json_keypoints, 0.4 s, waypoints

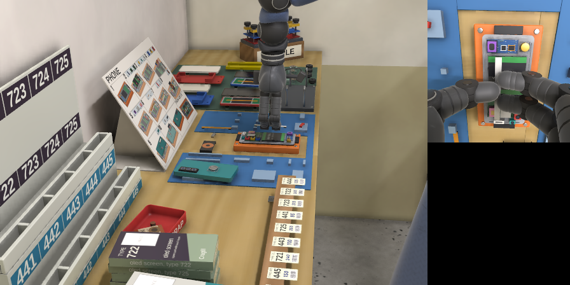R 767 -339 52, 1 -1 -100, -53 85 -1, 0, tips 0 -11 159, 15 8 160, -15 9 160. Camera -144 774 657, 65 -64 -41, -71 -70 -4
{"arm": {"points": [765.5, -337.5, 171.6, 772.0, -347.1, 51.8, 761.4, -330.1, 51.5], "thumb": [0.0, -10.7, 158.5], "index": [15.2, 7.9, 159.9], "middle": [-15.2, 8.9, 160.0]}}

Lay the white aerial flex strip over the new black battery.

{"arm": {"points": [757.9, -336.0, 158.1, 763.2, -345.6, 38.2, 752.6, -328.7, 38.0], "thumb": [0.0, -8.2, 157.2], "index": [15.2, 5.1, 158.1], "middle": [-15.2, 6.3, 158.9]}}
